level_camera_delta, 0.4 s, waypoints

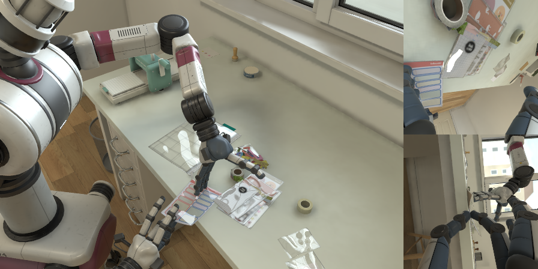R -112 830 607, 58 -5 81, -3 -100 -4, 0, tips 0 -9 146, 23 78 145, 0 6 148, -23 78 145. L 52 772 678, 36 78 -51, 79 -54 -29, 126, tips 0 101 125, 23 -102 129, 0 -103 128, -23 -100 130. Camera 835, -2 65 76, 100 3 0

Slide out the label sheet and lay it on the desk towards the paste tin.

R497501496500500500500t500528483i500500500m500460471r500500500 L502504501499501497500t500500500i500499499m500500499r500498499
